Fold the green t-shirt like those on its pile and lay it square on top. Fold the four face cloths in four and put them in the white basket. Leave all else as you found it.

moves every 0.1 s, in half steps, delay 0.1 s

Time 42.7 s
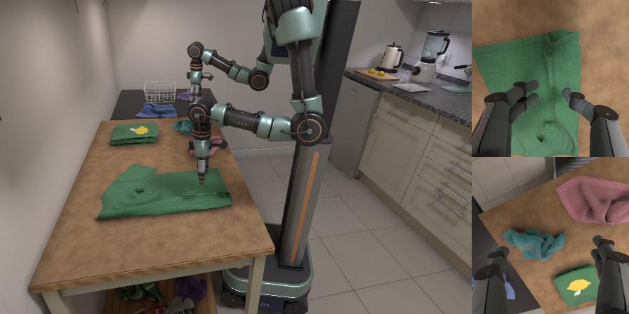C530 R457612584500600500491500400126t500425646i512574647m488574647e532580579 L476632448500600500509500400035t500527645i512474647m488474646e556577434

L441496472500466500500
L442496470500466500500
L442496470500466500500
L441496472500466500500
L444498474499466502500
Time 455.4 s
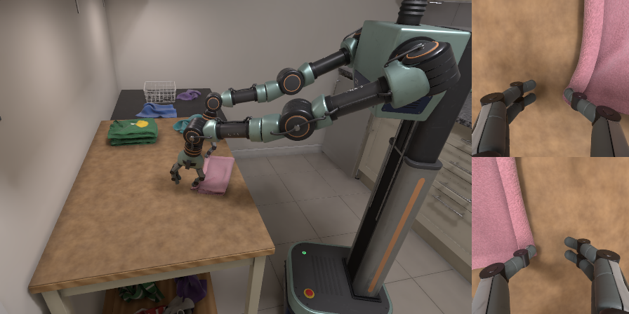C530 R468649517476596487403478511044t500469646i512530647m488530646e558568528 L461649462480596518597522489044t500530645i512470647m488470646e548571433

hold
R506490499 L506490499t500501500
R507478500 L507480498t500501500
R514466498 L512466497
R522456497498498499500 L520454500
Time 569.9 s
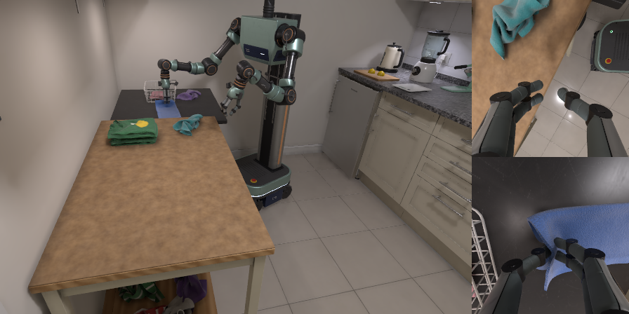C530 R391655698501599489532490406000t500495645i512512646m488513646e459605745 L497627584470595507578521559022t500520646i512481647m488481647e573612617

R510462473508500506500
R511464471508500506500
R514468468508500506500
R516472465508500506500
R516474462508500506500
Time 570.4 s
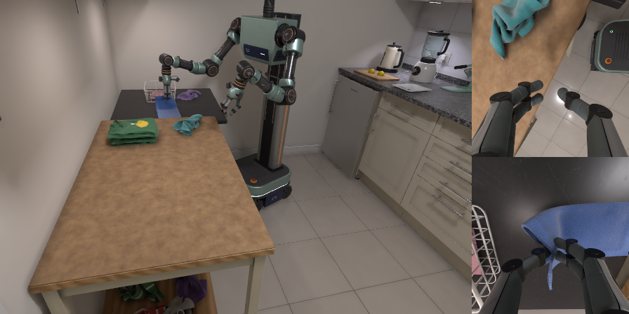C530 R394645690495600497532499405000t500495645i512512646m488512646e461605736 L497627584470595507578521559022t500520646i512481647m488481647e573612617

R516478462506500505500
R514482461506500505500
R515484459508500503500
R517488460508500503500
R514490463505500504500
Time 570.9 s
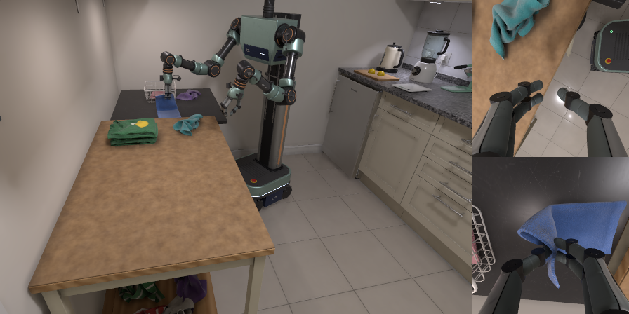C530 R398640679491599504532507406000t500495645i512512646m488512646e465604724 L497627584470595507578521559022t500520646i512481647m488481647e573612617

R513494472503500502500
R507496483
R504498495
R502498501
hold
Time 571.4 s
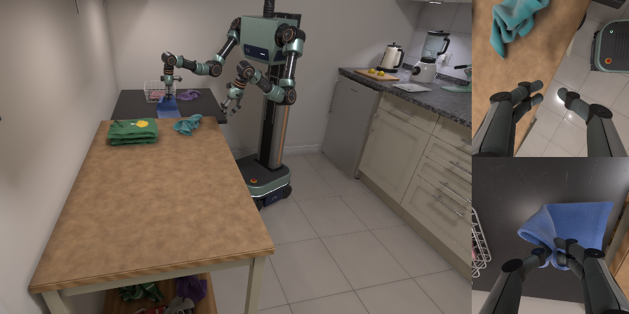C530 R400639673489599506532509406000t500495645i512512646m488512646e467602717 L497627584470595507578521559022t500520646i512481647m488481647e573612617

hold
hold
hold
hold
hold
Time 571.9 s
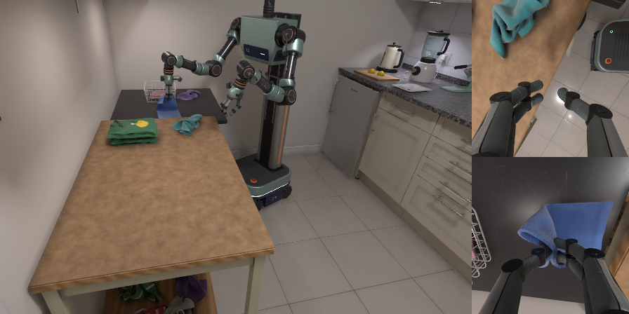C530 R400639673489599506532509406000t500495645i512512646m488512646e467602717 L497627584470595507578521559022t500520646i512481647m488481647e573612617

hold
hold
hold
hold
R502498494502500501500
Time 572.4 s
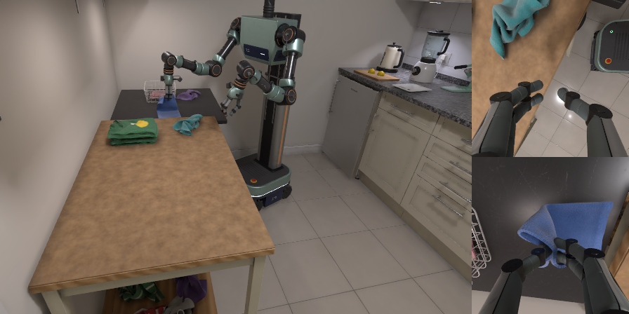C530 R400639673489599506532509406000t500495645i512512646m488512646e467602717 L497627584470595507578521559022t500520646i512481647m488481647e573612617

R505500484504500501500
R506500475506502502500
R508502466508502503500
R507502463509500501500
R507506463509500501500
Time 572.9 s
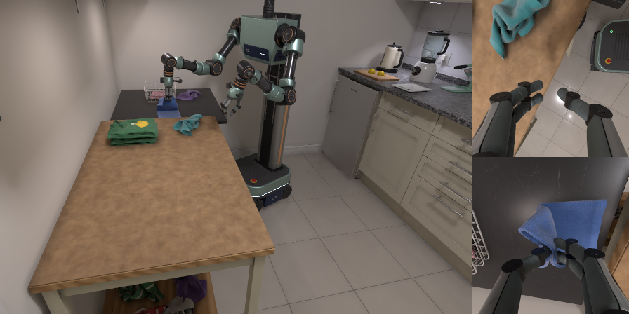C530 R401640667488599511531515406000t500495645i512512646m488512646e468599711 L497627584470595507578521559022t500520646i512481647m488481647e573612617

R506510468509500501500
R504514471507502500500
R503520472507502500500
R503524475507500500500
R503520482506500499500
